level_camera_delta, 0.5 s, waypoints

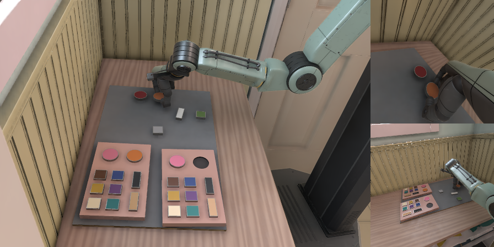R -22 692 917, 0 100 0, -37 0 93, 23, tips 23 26 128, 23 85 130, 8 52 82, -14 49 73. Camera 706, 6 65 75, 100 -9 0

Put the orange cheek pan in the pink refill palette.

R534466424497478505499t499500500i500497500m500501499r500501498
